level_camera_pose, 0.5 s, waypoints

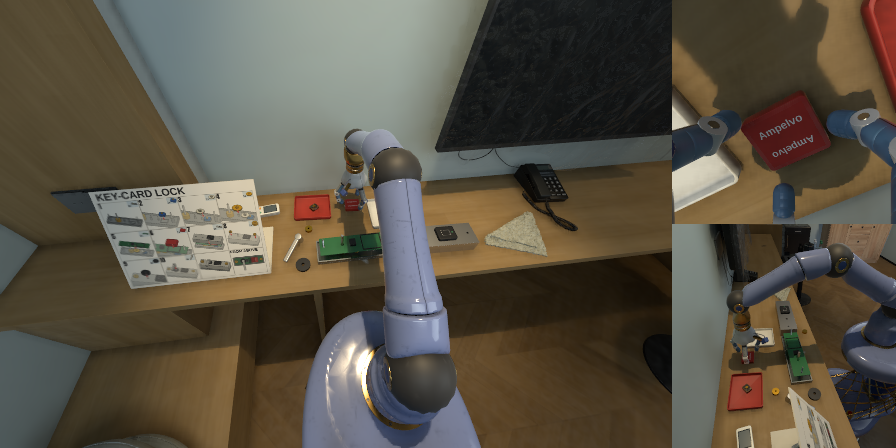R 66 665 655, 2 100 0, -57 1 82, 70, tips 0 -43 147, 37 21 146, -37 21 146. Camera 701, 0 78 63, 100 0 0
R516666414502600500443501582070t500500500i500500500m500500500

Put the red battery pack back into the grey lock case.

R516671414501600501443500582070
